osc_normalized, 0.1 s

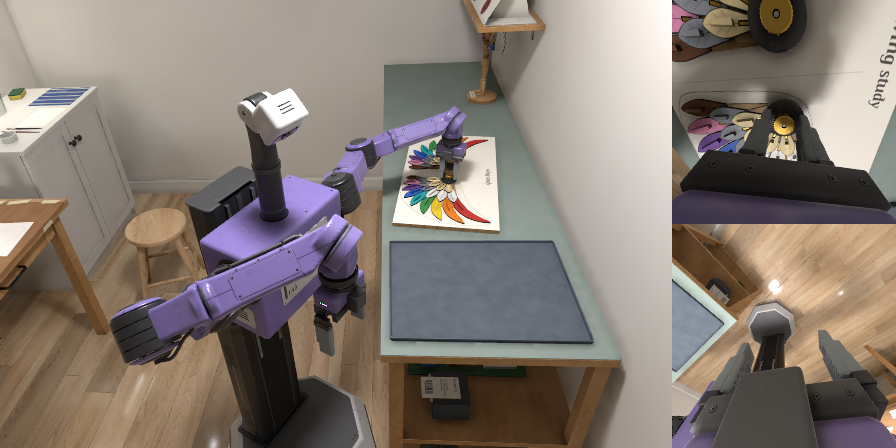R 376 -196 1151, 0 0 -100, 0 -100 0, 94. L 159 790 903, 0 0 -100, 99 14 0, 36. Base. Camera 785 -734 1893, -49 64 -59, 82 56 -6

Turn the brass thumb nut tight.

[0.000, 0.000, 0.000, 0.000, 0.000, 0.000, -1.00, -0.001, -0.002, 0.002, 0.000, 0.000, -0.311, 0.50, 0.000, 0.000, 0.000]
